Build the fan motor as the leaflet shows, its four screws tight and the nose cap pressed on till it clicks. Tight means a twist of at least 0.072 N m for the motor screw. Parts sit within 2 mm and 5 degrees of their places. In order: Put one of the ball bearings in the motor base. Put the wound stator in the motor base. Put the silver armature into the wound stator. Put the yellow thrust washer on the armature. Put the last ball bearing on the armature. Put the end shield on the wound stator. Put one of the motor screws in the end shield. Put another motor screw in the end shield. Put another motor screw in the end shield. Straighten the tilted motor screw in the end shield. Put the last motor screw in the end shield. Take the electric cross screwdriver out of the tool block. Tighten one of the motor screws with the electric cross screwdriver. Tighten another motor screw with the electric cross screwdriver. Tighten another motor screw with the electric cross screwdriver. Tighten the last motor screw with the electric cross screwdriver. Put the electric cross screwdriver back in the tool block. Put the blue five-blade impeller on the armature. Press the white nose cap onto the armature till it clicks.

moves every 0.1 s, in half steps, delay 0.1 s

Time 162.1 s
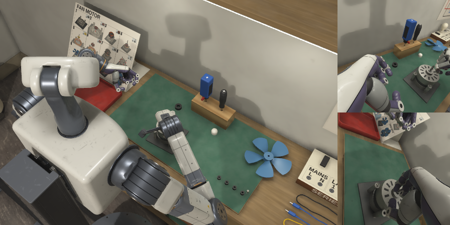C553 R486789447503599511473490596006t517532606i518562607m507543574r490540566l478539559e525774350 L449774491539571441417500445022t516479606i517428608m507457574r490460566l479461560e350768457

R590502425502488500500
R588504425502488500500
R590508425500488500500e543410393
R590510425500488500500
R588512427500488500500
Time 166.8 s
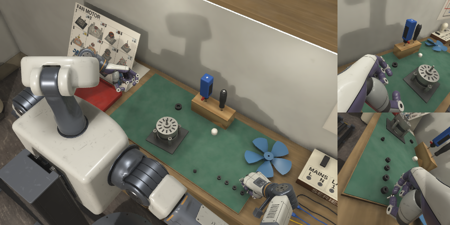C553 R567814392498599517439486578000t517535606i519555608m507543574r490540566l478539559e544736306 L449774491539571441416500445022t516479606i517428608m507457574r490460566l479461560e350768457

R500502498t501505498i501498498m500500497r500500497l501500497
hold
Rm500500497r500500497
Rt500503499i500497499m500500497r500500497l500500498
Rm500500497l500500498
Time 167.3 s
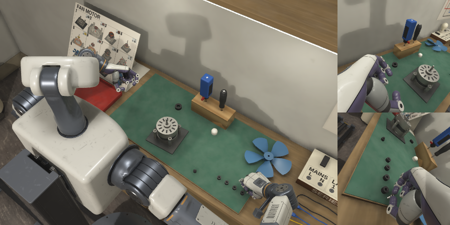C553 R567814391498599517439486578000t518536605i519555607m507543570r490540562l479539556e544736306 L449774491539571441416500445022t516479606i517428608m507457574r490460566l479461560e350768457

Rm500500497r500500497l500501498
hold
Rm500500497r500501498l500501498
hold
hold
Rm500501499r499501499l500501499
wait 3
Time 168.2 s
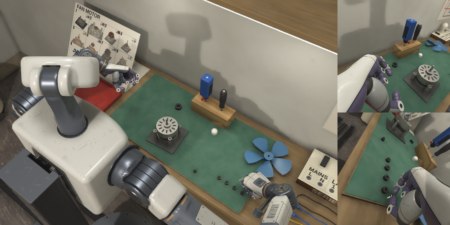C553 R567814391498599516439486578000t517536606i519555607m507544565r490542558l478541552e544736306 L449774491539571441416500445022t516479606i517428608m507457574r490460566l479461560e350768457

R500496500
R500490500
R500484502
R500480502
R500476500
R500476500
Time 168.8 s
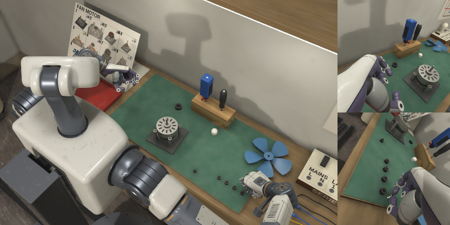C553 R567812391498599516439486578000t517536606i519555607m507544565r490542558l478541552e545734306 L449774491539571441416500445022t516479606i517428608m507457574r490460566l479461560e350768457

R500482500
hold
R500500500500498500500
hold
hold
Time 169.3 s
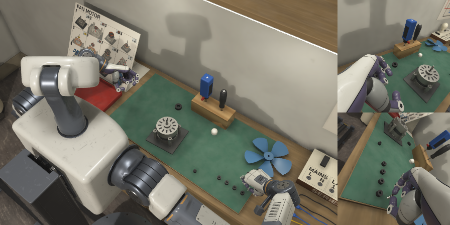C553 R567808391498599516439486578000t517536606i519555607m507544565r490542558l478541552e545731305 L449774491539571441416500445022t516479606i517428608m507457574r490460566l479461560e350768457

hold
R489486507500496500500
R477472516500488498500
R455466534498478496500
R434470549498470496500
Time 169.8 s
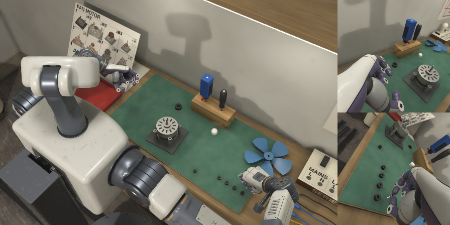C553 R564805393498599516434486574000t517536606i519555607m507544565r490542558l478541552e546731305 L449774491539571441416500445022t516479606i517428608m507457574r490460566l479461560e350768457

R417474559498466498500
R411478563498464498500
R408482567498462496500
R406484567498462496500
R406486568498462496500e508548573
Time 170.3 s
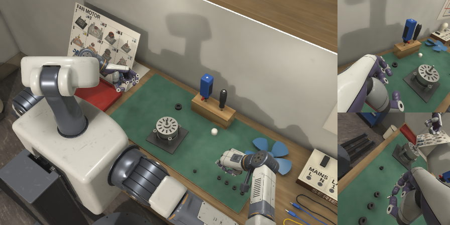C553 R543799408497599514415490552000t517536606i519555607m507544565r490542558l478541552e547738313 L449774491539571441416500445022t516479606i517428608m507457574r490460566l479461560e350768457

R406486568498462498500
R406488568498462496500
R406490567500462496500
R404492568500462496500
R406492567498462498500
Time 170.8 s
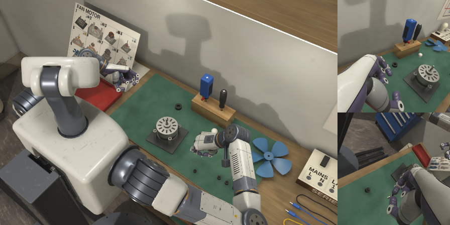C553 R520797424496599512403494522000t517536606i519555607m507544565r490542558l478541552e548750334 L449774491539571441416500445022t516479606i517428608m507457574r490460566l479461560e350768457

R404492568498462498500
R406494567498462496500
R411494563498464496500
R421496556498468496500
R436498545500474498500
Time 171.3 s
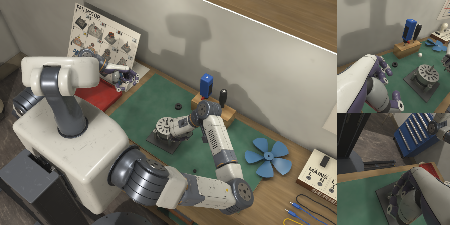C553 R498795440496600509400497491000t517536606i519555607m507544565r490542558l478541552e542758361 L449774491539571441416500445022t516479606i517428608m507457574r490460566l479461560e350768457

R453500534500482498500
R474500518500490500500
R489498509
hold
hold
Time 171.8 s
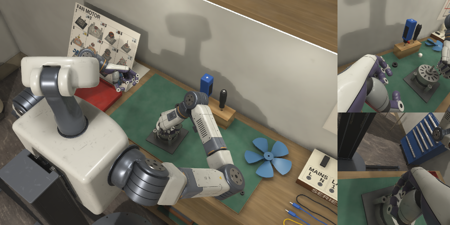C553 R490795446496600508402498480000t517536606i519555607m507544565r490542558l478541552e537759375 L449774491539571441416500445022t516479606i517428608m507457574r490460566l479461560e350768457

hold
R500510498
R502516498
R502520498
R502514500
R500512500
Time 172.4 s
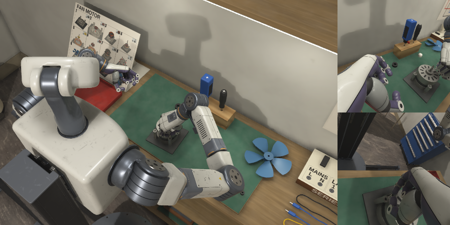C553 R490797446496600508402498480000t517536606i519555607m507544565r490542558l478541552e537760374 L449774491539571441416500445022t516479606i517428608m507457574r490460566l479461560e350768457

R500510502500498498500
R498508500
R500506500
R500504500
hold
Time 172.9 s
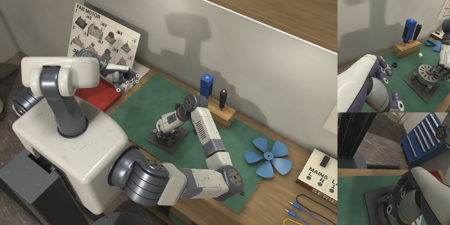C553 R490800446497600508402498479000t517536606i519555607m507544565r490542558l478541552e537760374 L449774491539571441416500445022t516479606i517428608m507457574r490460566l479461560e350768457

hold
R500502500
R500504500
R500504500
R500504500
R500504500
